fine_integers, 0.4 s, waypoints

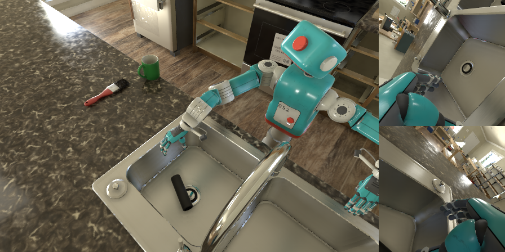R 543 -183 249, 18 8 -98, 90 -42 14, 57, tips 10 -3 82, 14 64 83, 3 64 83, -8 65 80, -19 65 70. L 324 299 270, 0 0 -100, -100 0 0, 63, tips 10 8 81, 14 -69 82, 3 -70 83, -8 -70 80, -19 -69 68. Camera 811 129 869, -47 -43 -77, -68 73 1
54300,-18324,24893,25978,16787,3102,5685,996,-251,8198,1356,6408,8262,265,6441,8274,-822,6496,8030,-1858,6478,6955,32407,29920,26961,22200,-22197,-32,6340,993,757,8135,1394,-6941,8211,264,-6973,8271,-830,-7025,8021,-1858,-6864,6762

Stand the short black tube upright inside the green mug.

54225,-18323,22117,25978,16793,3085,5732,998,-302,8222,1352,6412,8260,267,6405,8272,-828,6510,8027,-1857,6466,6960,32411,29907,24150,22214,-22207,-14,6340,993,757,8135,1394,-6941,8211,264,-6972,8271,-830,-7025,8021,-1858,-6864,6762
